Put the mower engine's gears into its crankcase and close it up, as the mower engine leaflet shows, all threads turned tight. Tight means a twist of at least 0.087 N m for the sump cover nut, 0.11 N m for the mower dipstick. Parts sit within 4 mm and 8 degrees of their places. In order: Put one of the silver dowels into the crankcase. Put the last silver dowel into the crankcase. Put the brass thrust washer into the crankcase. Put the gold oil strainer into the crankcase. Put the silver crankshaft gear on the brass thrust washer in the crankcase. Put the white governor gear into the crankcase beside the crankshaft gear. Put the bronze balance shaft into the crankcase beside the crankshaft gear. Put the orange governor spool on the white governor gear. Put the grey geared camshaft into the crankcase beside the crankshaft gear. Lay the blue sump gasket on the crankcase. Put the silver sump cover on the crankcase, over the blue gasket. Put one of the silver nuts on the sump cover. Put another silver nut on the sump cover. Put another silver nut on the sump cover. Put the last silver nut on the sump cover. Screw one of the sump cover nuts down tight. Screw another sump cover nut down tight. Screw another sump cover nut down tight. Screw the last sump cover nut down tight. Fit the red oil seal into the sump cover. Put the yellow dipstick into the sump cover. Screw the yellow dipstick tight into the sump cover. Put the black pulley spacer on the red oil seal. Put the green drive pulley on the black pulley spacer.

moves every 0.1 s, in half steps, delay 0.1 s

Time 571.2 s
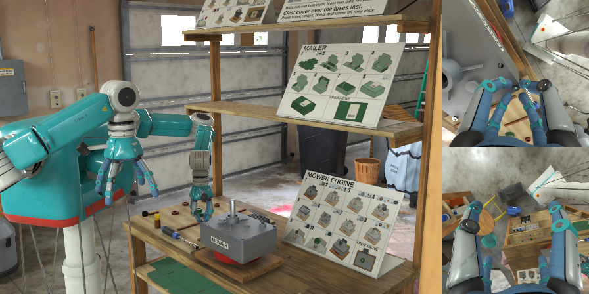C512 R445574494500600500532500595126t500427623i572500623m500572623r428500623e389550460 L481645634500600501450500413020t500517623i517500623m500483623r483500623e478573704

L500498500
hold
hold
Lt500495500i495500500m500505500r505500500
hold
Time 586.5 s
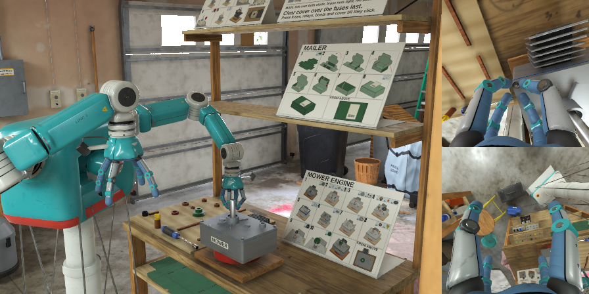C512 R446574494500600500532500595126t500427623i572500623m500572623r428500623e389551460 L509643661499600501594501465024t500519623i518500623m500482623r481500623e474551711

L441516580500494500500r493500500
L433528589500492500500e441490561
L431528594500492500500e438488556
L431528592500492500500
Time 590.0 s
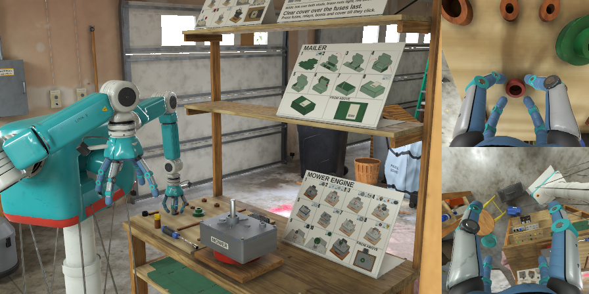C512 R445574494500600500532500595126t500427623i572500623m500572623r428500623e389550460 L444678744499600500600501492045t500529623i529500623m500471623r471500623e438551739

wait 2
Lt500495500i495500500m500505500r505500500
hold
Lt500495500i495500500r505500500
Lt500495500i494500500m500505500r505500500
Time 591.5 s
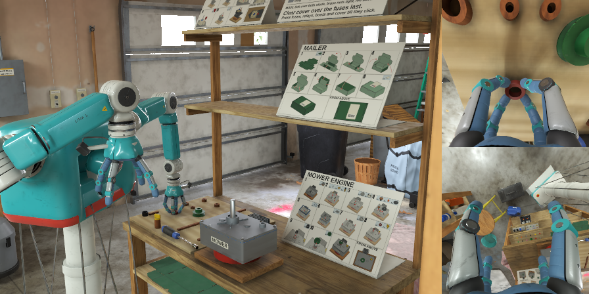C512 R445574494500600500532500595126t500427623i572500623m500572623r428500623e389550460 L444677744499600501600501492028t500520622i520500623m500479623r479500623e438551739

L530434439
L545442413
L554448403
L555452399
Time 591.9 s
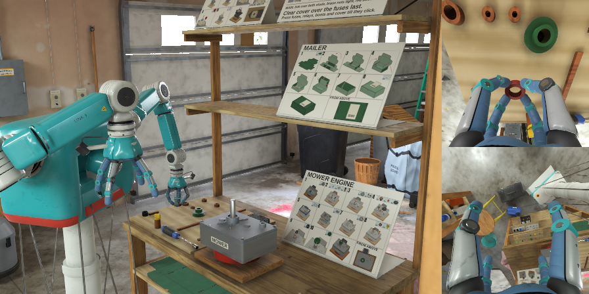C512 R445574494500600500532500595126t500427623i572500623m500572623r428500623e389550460 L450663732499600501600501492028t500520622i520500623m500479623r479500623e430541739

L555452399
L553452399500500500500
L552452397
L555454399
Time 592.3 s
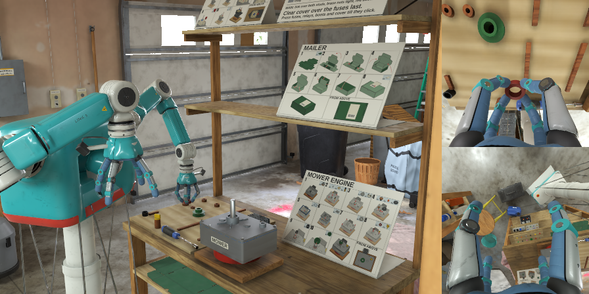C512 R445574494500600500532500595126t500427623i572500623m500572623r428500623e389550460 L463653710499600501600501492028t500520622i520500623m500479623r479500623e432541739

L555454399
L554452397
L553452399
L553452401
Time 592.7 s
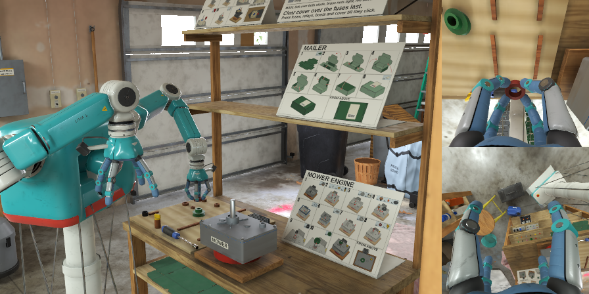C512 R445574494500600500532500595126t500427623i572500623m500572623r428500623e389550460 L476643688499600501600501492028t500520622i520500623m500479623r479500623e445545735

L555454401
L555454399500500498500
L553452399
L553452399
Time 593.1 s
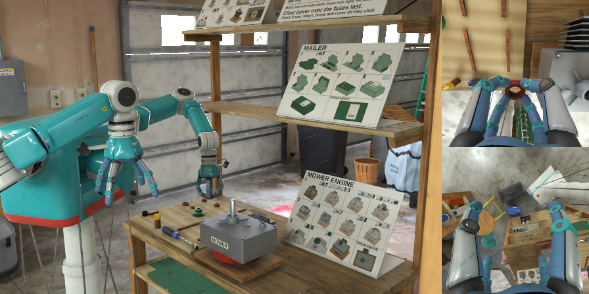C512 R445574494500600500532500595126t500427623i572500623m500572623r428500623e389550460 L489633666499600501600501492028t500520622i520500623m500479623r479500623e461549725

L555452399
L553454401
L550454406502498498500
L540470424
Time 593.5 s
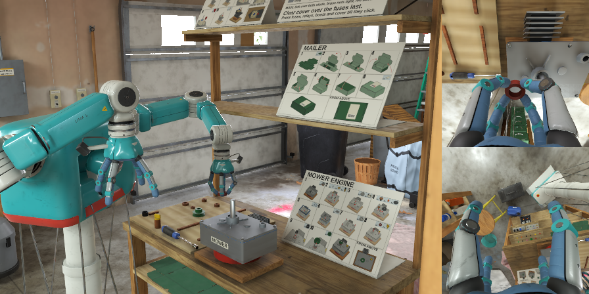C512 R445574494500600500532500595126t500427623i572500623m500572623r428500623e389550460 L502624644499600501600501492028t500520622i520500623m500479623r479500623e476550708

L524494448e526502446
L513506473
L505504493
hold
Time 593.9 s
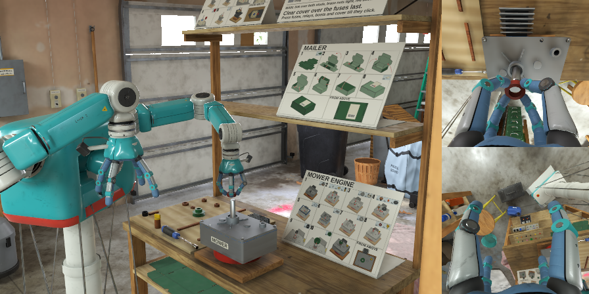C512 R445574494500600500532500595126t500427623i572500623m500572623r428500623e389550460 L509621631500600502600500493028t500520622i520500623m500479623r479500623e483551696

hold
hold
hold
hold
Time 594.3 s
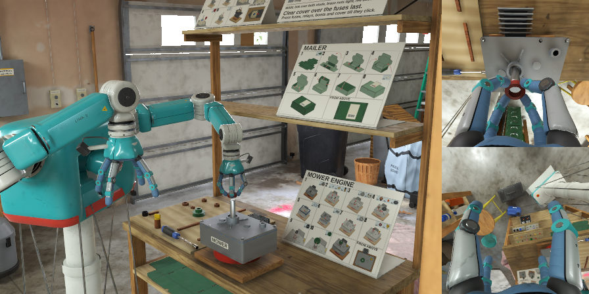C512 R445574494500600500532500595126t500427623i572500623m500572623r428500623e389550460 L509621631500600502600500493028t500520622i520500623m500479623r479500623e483551696

L496496501
hold
hold
hold
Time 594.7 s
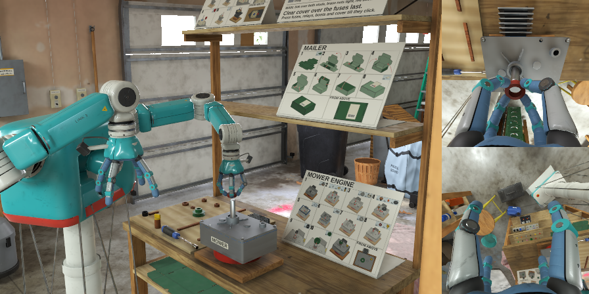C512 R445574494500600500532500595126t500427623i572500623m500572623r428500623e389550460 L508621631500600502600500493028t500520622i520500623m500479623r479500623e483551696

L501506504501500504500
L503516504499500506500
L502516502
L500514500
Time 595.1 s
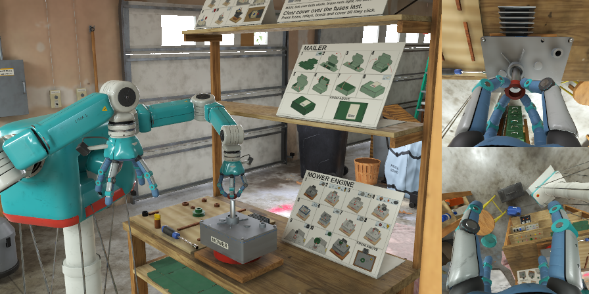C512 R445574494500600500532500595126t500427623i572500623m500572623r428500623e389550460 L509623632498600502600502493028t500520622i520500623m500479623r479500623e483552696

L498516500
L496520501
L498526500
L498530500
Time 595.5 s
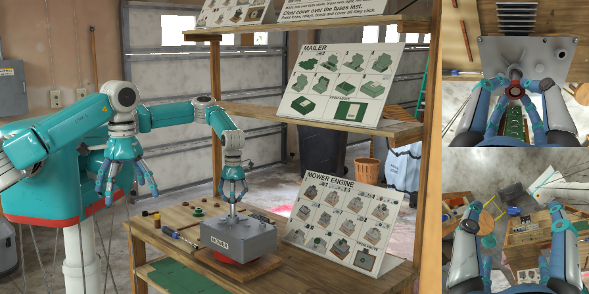C512 R445574494500600500532500595126t500427623i572500623m500572623r428500623e389550460 L509627632498600501600502493028t500520622i520500623m500479623r479500623e483554695

L498532502
L498532502
L498530500
L498526500
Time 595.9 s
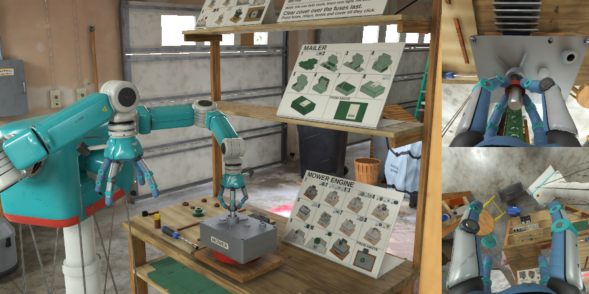C512 R445574494500600500532500595126t500427623i572500623m500572623r428500623e389550460 L509635632498600501600502493028t500520622i520500623m500479623r479500623e484558695

L498518500
L498514500
hold
L498500500
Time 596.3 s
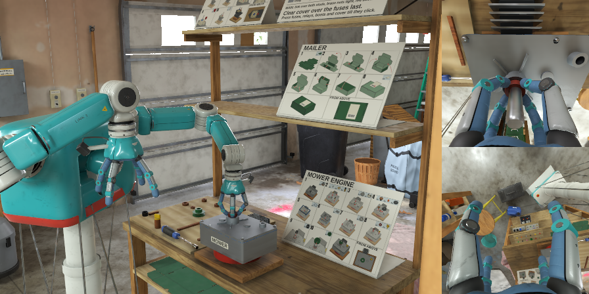C512 R445574494500600500532500595126t500427623i572500623m500572623r428500623e389550460 L509640632498600501600502493028t500520622i520500623m500479623r479500623e484561694

Lt500490496i483500492
hold
Lt500493497i487500494m500512495r512500495
Lt500498499i495500498m500504498r504500498
Lt500501500i501500500m500499500r499500500
Lt500502500i502500500m500498500r498500500
Lt500503500i503500500m500497500r497500500
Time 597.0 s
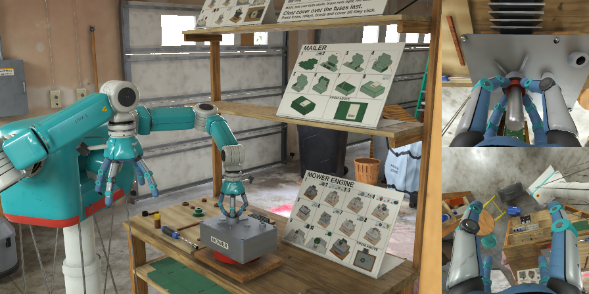C512 R445574494500600500532500595126t500427623i572500623m500572623r428500623e389550460 L509640632498600501600502493029t500521623i521500623m500478623r478500623e484561694

Lt500503500i503500500m500497500r497500500
Li503500500
Lm500499500
Lm500501500r497500501
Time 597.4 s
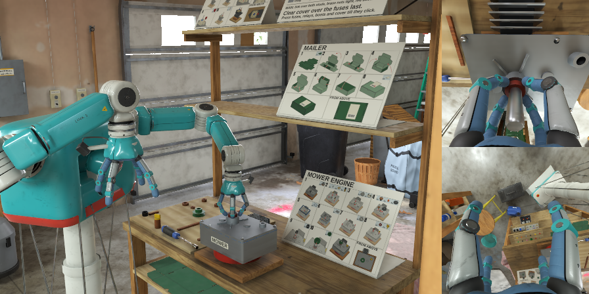C512 R445574494500600500532500595126t500427623i572500623m500572623r428500623e389550460 L509640632498600501600502493036t500524623i523500623m500475623r477500622e484561694

L496494501m500501500
L496488501500500498500r496500501
L498484500i501500500r498500501
L498484500t500501500m500499500
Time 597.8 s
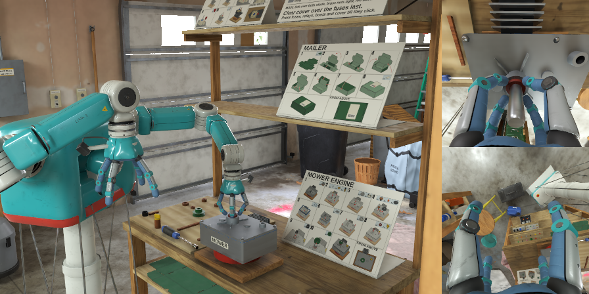C512 R445574494500600500532500595126t500427623i572500623m500572623r428500623e389550460 L509639632499600501600502493036t500524623i525500623m500475623r474500623e484561694

L498488500
Li501500500
Lt500501500
hold
Lt500497500i496500500m500503500r505500499
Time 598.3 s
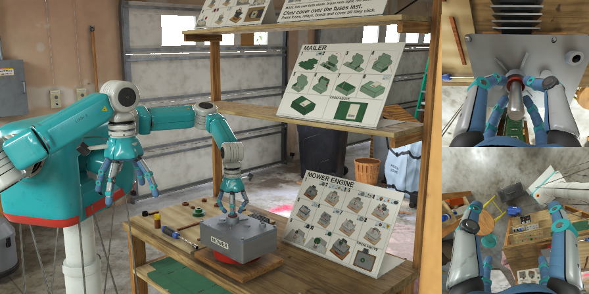C512 R445574494500600500532500595126t500427623i572500623m500572623r428500623e389550460 L509638632499600501600502493038t500526623i526500623m500474623r473500623e484560695

Lt500496500m500504500r506500499
Lr505500500
Lt500496500i496500500m500504500r504500500
Lt500496500i496500500m500504500r504500500
Lt500496500i496500500m500504500r504500500
